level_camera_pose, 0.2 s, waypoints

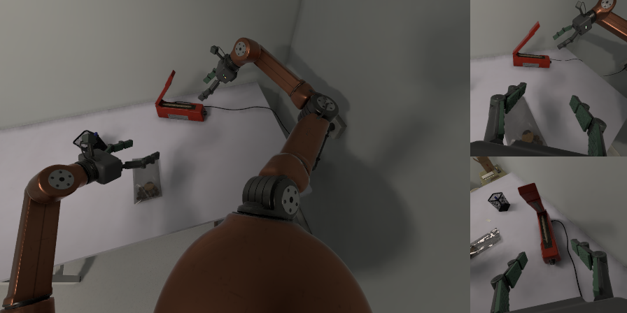R -139 634 750, -68 73 8, 12 0 99, 105. L -319 590 389, 36 57 73, 90 -1 -44, 105. Camera 814, 0 85 52, 100 0 0
R465659437432573508512500599105 L420648347536557573590499456105

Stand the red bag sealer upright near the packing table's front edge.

R465665437432573508512500599105 L420654347536557573590499456105
